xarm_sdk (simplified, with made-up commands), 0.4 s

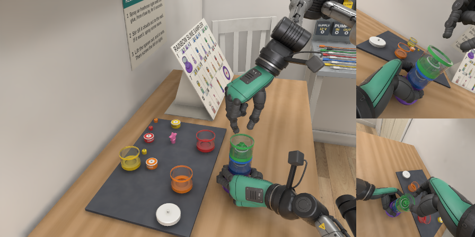R 441 -104 187, 0 0 -100, 91 41 0, 11, tips 15 29 125, 15 65 126, 7 44 69, -10 40 63, -22 39 56. L 445 -115 39, 9 -93 -36, -99 -10 2, 39, tips 15 -16 124, 24 -68 125, 6 -73 125, -10 -44 55, -22 -42 51. Base. Camera 536 456 558, 9 -84 -53, -100 -7 -4
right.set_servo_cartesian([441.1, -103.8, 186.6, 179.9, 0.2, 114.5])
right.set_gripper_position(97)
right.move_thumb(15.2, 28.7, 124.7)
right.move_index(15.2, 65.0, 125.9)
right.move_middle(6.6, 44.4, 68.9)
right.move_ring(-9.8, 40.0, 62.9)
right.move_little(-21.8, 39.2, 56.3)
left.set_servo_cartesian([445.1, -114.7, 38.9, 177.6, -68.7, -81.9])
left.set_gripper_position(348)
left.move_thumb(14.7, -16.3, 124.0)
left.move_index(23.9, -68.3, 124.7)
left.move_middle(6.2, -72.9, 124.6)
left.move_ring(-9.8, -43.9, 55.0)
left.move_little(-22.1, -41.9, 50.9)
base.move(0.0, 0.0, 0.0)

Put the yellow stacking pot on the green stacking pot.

right.set_servo_cartesian([452.0, -105.8, 185.1, 179.9, 0.2, 114.5])
right.set_gripper_position(167)
right.move_thumb(15.0, 21.8, 124.4)
right.move_index(15.4, 72.0, 125.9)
right.move_middle(6.2, 44.6, 72.9)
right.move_ring(-9.8, 40.5, 65.4)
right.move_little(-21.6, 39.0, 59.0)
left.set_servo_cartesian([445.3, -114.9, 38.8, 177.2, -69.0, -81.5])
left.set_gripper_position(217)
left.move_thumb(15.9, -51.4, 114.0)
left.move_index(21.5, -51.8, 119.8)
left.move_middle(6.3, -58.0, 119.5)
left.move_ring(-9.9, -43.6, 55.0)
left.move_little(-21.8, -41.9, 51.0)
base.move(0.2, 0.0, 0.0)
